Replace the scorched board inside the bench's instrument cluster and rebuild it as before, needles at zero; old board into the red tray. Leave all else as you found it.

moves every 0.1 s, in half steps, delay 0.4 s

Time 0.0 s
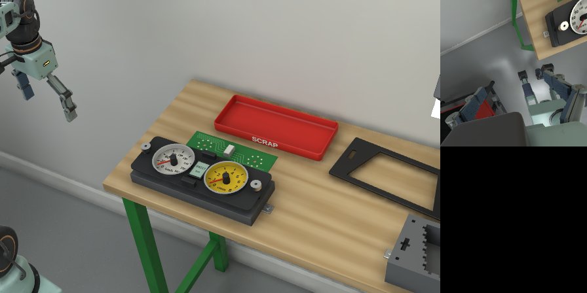C544 R374750546500600501581500441138e362662460

hold
B501498500
B504494500
B507487501
B511481501
B514476501
B517471501
B518468501
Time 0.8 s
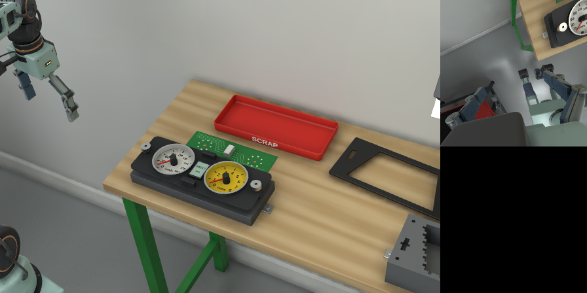C544 R376750546500600501581500441138e363662460

B519467502
B520466502
B520466502
B519468501
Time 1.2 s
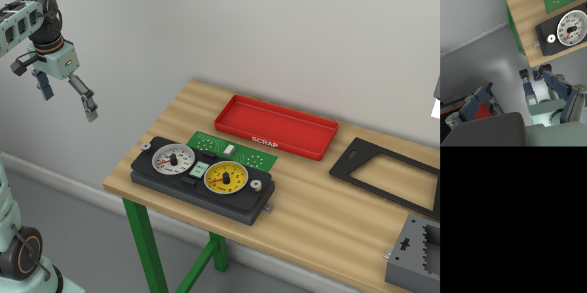C544 R389750544500600500581500441138e374662459

B517471501
B514475501
B511480501
B509485501
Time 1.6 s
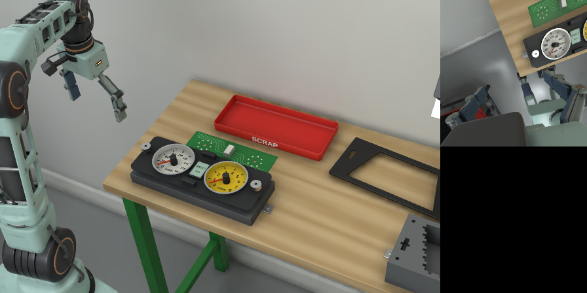C544 R406750543500600501581500441138e392662457

B506491500
hold
hold
hold
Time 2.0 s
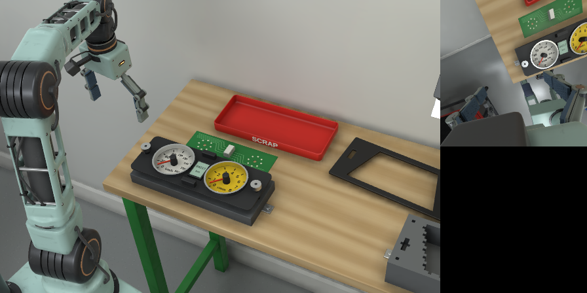C544 R417750541500600501581500442138e405662456

hold
R504498499500506500460
R508498497500514500460
R517508492500524500460
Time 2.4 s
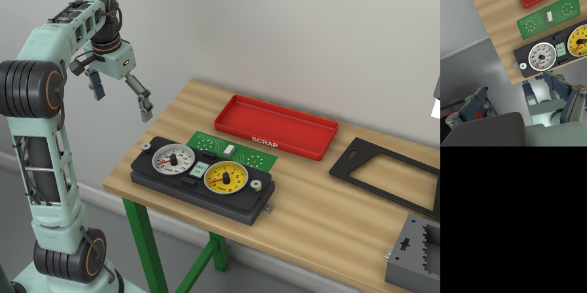C544 R419750541500600501581500442138e407662456

R524522489498530500460
R528536487500534500460
R528546489500532500460
R519548490500526500460
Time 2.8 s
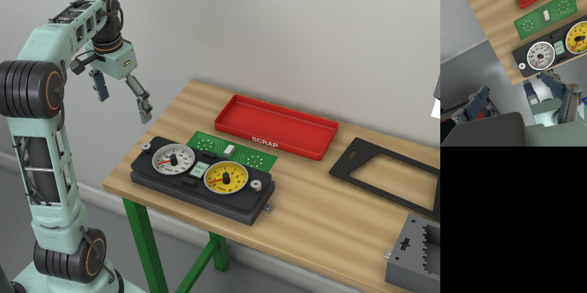C544 R421751540500600500575500434116e407662455

R511542495500524500467
R504524499500548498500
R502508500500580498500
R500500500500594500500
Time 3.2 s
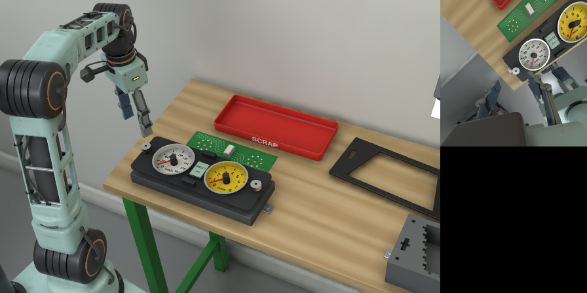C544 R426760538500600500557500418058e409662457

R500500500500596500500
R500500500500596500500
R498500500500596498500
R500500500500596498500
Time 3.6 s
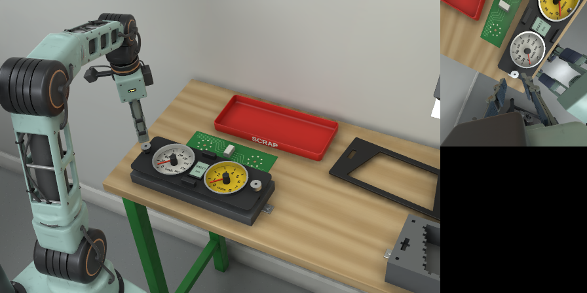C544 R427763538500600500518500402040e409663457

R500500500500592500500
R500502500500556500500
R500504500500520500500
hold
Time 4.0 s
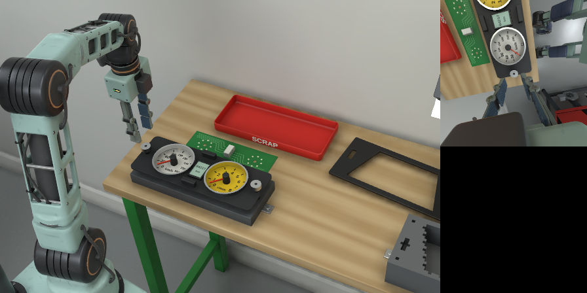C544 R427763538500600500448500415040e408663457

R500502500
hold
hold
hold
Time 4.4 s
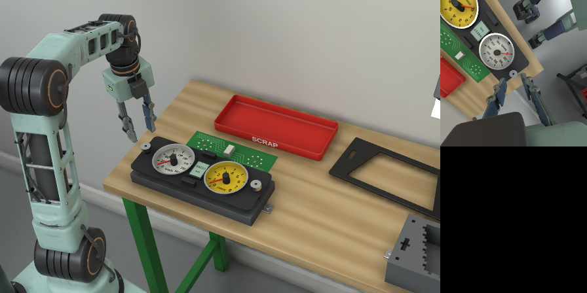C544 R427764538500600500422500438040e408663458

R502502496
R505508493500498500500
R503520494
R500530500
R500538500
R500538500
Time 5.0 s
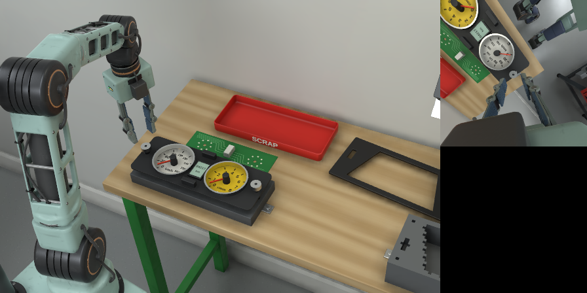C544 R427765537500600500422500437040e408663458

R500528500
R500516500
hold
R500502500
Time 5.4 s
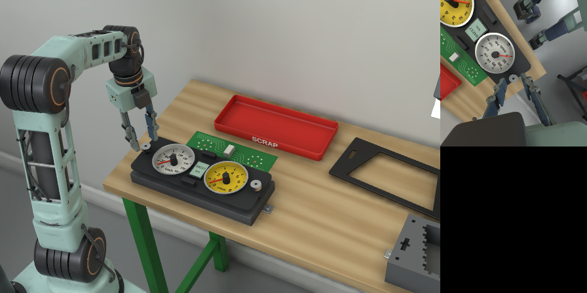C544 R427771537500600500422500437040e409663460

R500500500500500500472
hold
R500502500
hold
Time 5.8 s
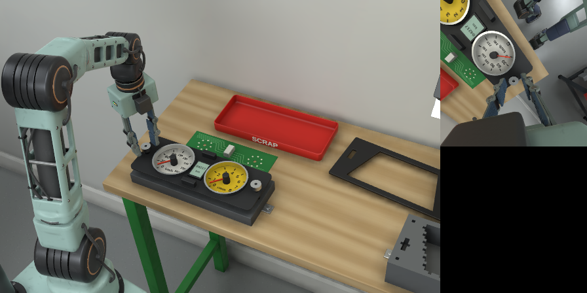C544 R427774537500600500422500437040e409664461

hold
hold
hold
hold
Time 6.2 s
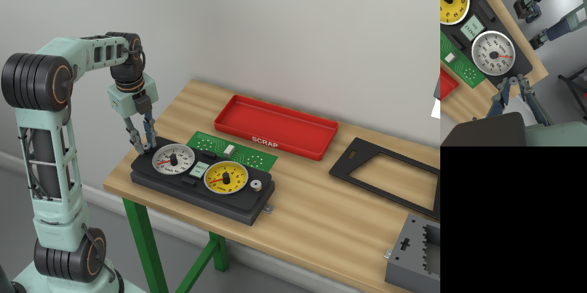C544 R427775537500600500422500437022e409664461

R500502500500454500500
R500502500500408500500
R500502500500392500500
R500502500500392500500
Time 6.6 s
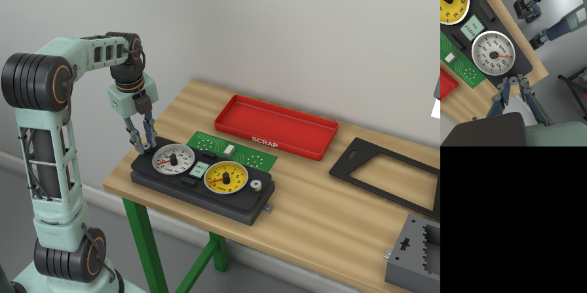C544 R427775537500600500422500437022e409664461

R500502500500392502500
R500502500500392502500
R500502500500390502500
R500502500500390500500
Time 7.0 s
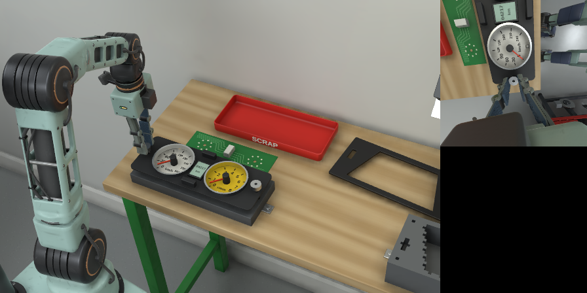C544 R427774537500600500476500403022e410663461

R500502500500394500500
R500502500500394500500
R500502500500392502500
R500502500500390502500
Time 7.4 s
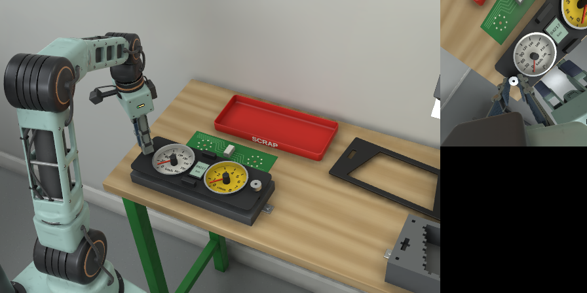C544 R427774537500600500555500416022e411663461

R500502500500392500500
R500502500500394500500
R500502500498392502500
R500502500498390500500
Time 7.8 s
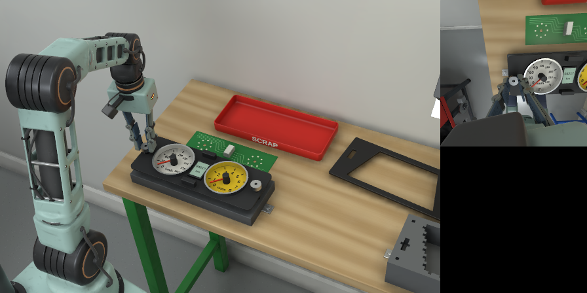C544 R427774537500600500599500483022e411663461

R500502500500392500500
R500502500500394502500
R500502500500392502500
R500502500500392500500
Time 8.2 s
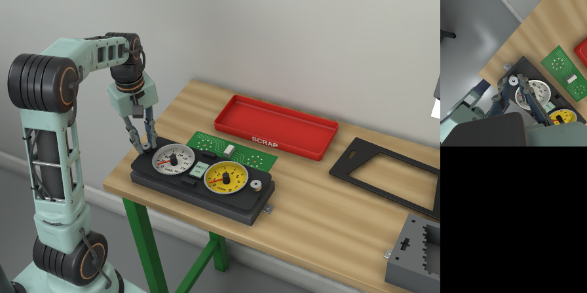C544 R427774537500600500580500560022e412664460

R500502500500392500500
R500502500498392500500
R500502500498392500500
R500502500498400500500
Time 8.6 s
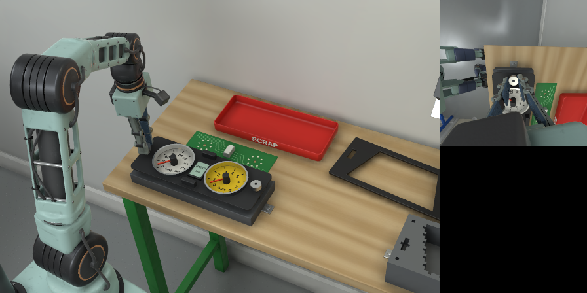C544 R427774537500600500511500599022e413664460

R500502500498432500500
R500502500500468500514
R500502500500488500500
R500500500498502500500
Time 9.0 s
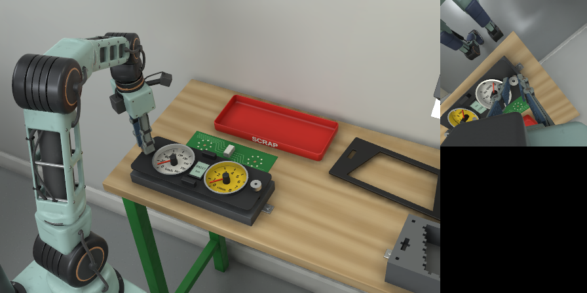C544 R427774537500600500436500577022e414664460

R500500500498544500500
R500500500500588500500
R500500500500608500500
R500500500500610500500
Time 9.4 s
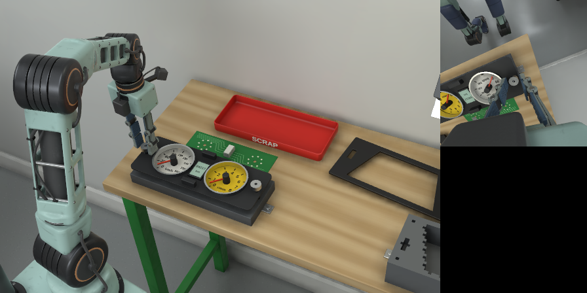C544 R427775537500600500419500559036e414664460

R500500500500610498500
R500498500500610498500
R500500500500610500500
R500500500500610500500
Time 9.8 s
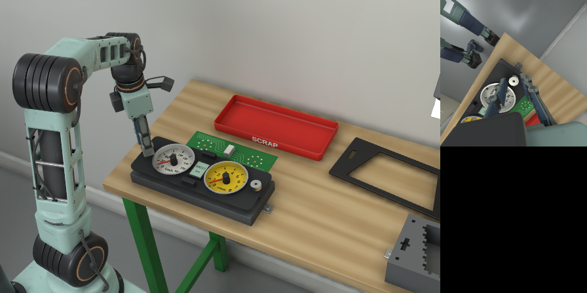C544 R427775537500600500471500596036e414664460

R500500500500610500500
R500500500500608500500
R500500500500608500500
R500500500500612498500
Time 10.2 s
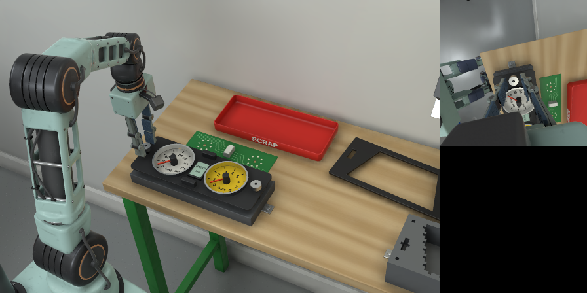C544 R427775537500600500552500585036e413664460

R500500500500610498500
R500500500500610500500
R500500500500608500500
R500500500500610500500
